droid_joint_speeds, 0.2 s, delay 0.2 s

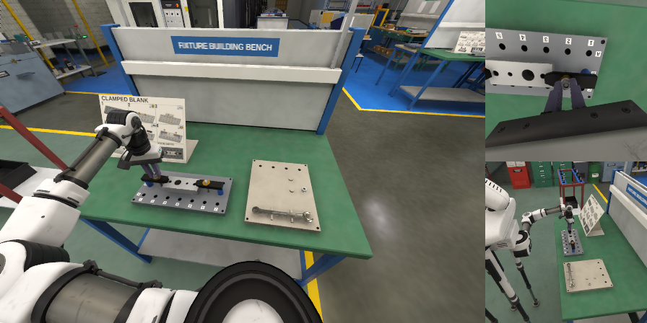R joints -93 92 81 91 -92 -99 164, 612 402 83, 0 0 -100, -30 95 0, 16. Torso joints 633. Base. Head 8 44. Camera 251 11 548, 71 10 -70, 14 -99 0

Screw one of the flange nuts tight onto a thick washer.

[0.00, 0.00, 0.00, 0.00, 0.00, 0.00, 0.00, 0.72, 0.000, 0.000, 0.000, 0.00, 0.00, 0.00]
